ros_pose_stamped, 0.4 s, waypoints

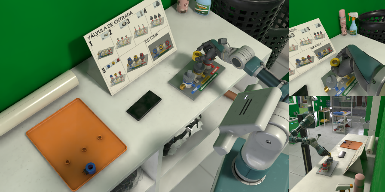R 332 -606 1062, 71 22 -67, 30 -95 1, 17, tips 17 25 124, 16 68 125, 6 45 62, -10 43 56, -22 42 51. Base. Camera 147 392 2127, 23 -54 -81, -91 -41 1
pose: {position: {x: 0.3319, y: -0.6058, z: 1.0625}, orientation: {x: -0.903, y: -0.140, z: -0.403, w: 0.059}}
gripper: {position: 0.0171}
thumb: {thumb_x: 0.0172, thumb_y: 0.0247, thumb_z: 0.1239}
index: {index_x: 0.0160, index_y: 0.0685, index_z: 0.1249}
middle: {middle_x: 0.0064, middle_y: 0.0452, middle_z: 0.0624}
ring: {ring_x: -0.0102, ring_y: 0.0427, ring_z: 0.0560}
little: {little_x: -0.0220, little_y: 0.0417, little_z: 0.0509}
base: {forward: 0.0000, left: 0.0000, turn_left: 0.000}

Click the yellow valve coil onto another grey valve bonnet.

pose: {position: {x: 0.3172, y: -0.6222, z: 1.0429}, orientation: {x: -0.901, y: -0.145, z: -0.404, w: 0.057}}
gripper: {position: 0.0016}
thumb: {thumb_x: 0.0220, thumb_y: 0.0637, thumb_z: 0.1068}
index: {index_x: 0.0216, index_y: 0.0302, index_z: 0.1067}
middle: {middle_x: 0.0065, middle_y: 0.0452, middle_z: 0.0624}
ring: {ring_x: -0.0106, ring_y: 0.0422, ring_z: 0.0557}
little: {little_x: -0.0214, little_y: 0.0412, little_z: 0.0516}
base: {forward: -0.0001, left: 0.0000, turn_left: 0.000}
